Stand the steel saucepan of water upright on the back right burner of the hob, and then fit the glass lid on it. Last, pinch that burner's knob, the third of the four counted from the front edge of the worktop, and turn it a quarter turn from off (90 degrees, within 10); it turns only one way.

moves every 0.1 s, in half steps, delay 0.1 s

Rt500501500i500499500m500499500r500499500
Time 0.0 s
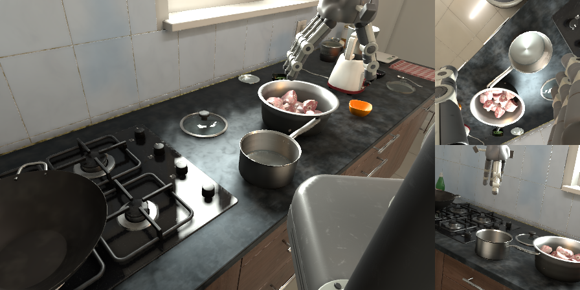C535 R567561411500600500400500505152t500408676i530590678m500590678r470590678e573450322

R500508500502502504500t500509500i500491500m500491500r500491500
R501520502502502508500t500512500i500488500m500488500r500488500
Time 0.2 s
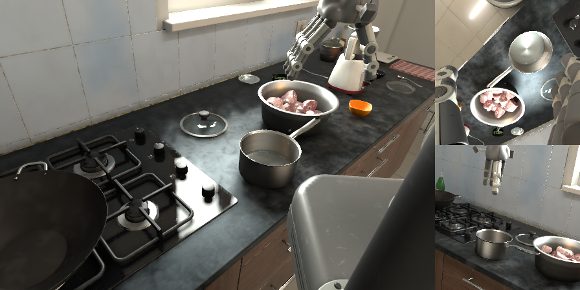C535 R566562411499600501400499506152t500411677i530587679m500587679r470587679e573450322

R503536505503504516500t500510499i500489499m500489499r500489499
R503554507505508524500t500508499i500490499m500490499r500490499
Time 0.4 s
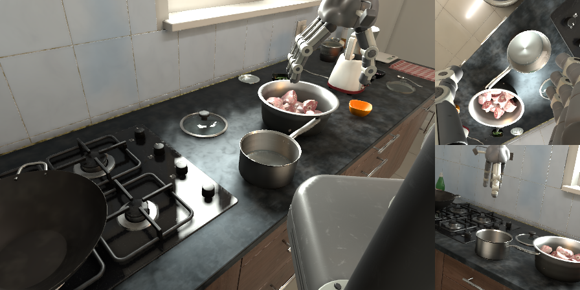C535 R566566412494600501400494507136t500419676i530578678m500578678r470578678e574451324

R503566507506510532500t500507500i500489500m500489500r500489500
R502572508507512534500t500507500i500488500m500488500r500488500
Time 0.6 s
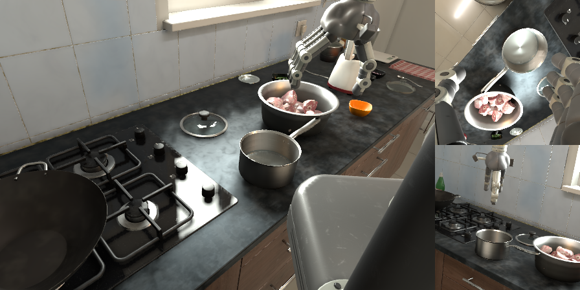C535 R566573413482598503402482511125t500423676i530571678m500571678r470571678e575451327

R503576507508512536500t500507500i500488500m500488500r500488500
R503578507508512536500t500507499i500488500m500488500r500488500
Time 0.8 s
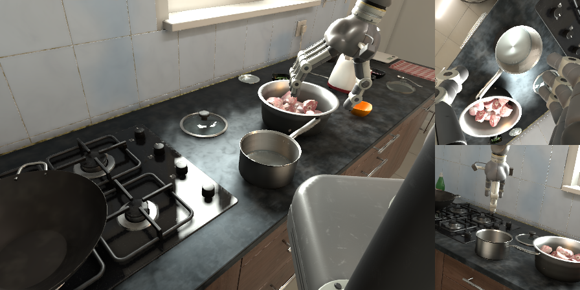C535 R566581414470595506406469514113t500427676i530564678m500564678r470564678e576453333

R504578509508512536500t500508499i500488500m500488500r500488500
R504578509508512536500t500509499i500488500m500488500r500488500
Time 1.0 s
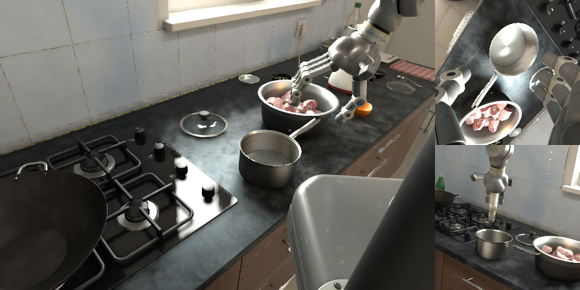C535 R566589415458590510412457518102t500431676i530556678m500556678r470556678e580456342

R504574509509512533500t500510500i500488500m500488500r500488500
R502568508508512532500t500511500i500495500m500495500r500495500
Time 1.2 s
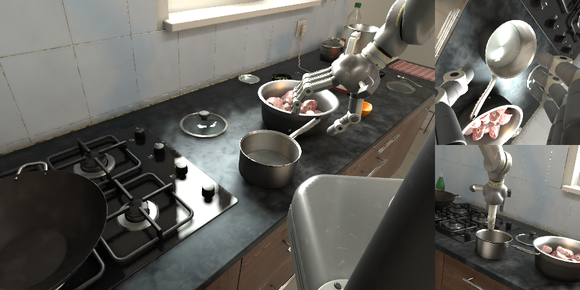C535 R566598416447584514419445520089t500436676i530549678m500549678r470549678e586460350

R500554504507510525500t500511500i500495500m500495500r500495500
R502538504507508519500t500511500
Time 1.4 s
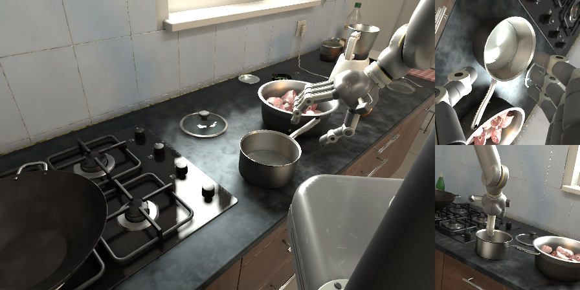C535 R566604417440578518425437522081t500443676i530547678m500547678r470547678e592465357

R501520502503504512500t500511500i500497500m500497500r500497500
R500508500t500504500i500497500m500497500r500497500
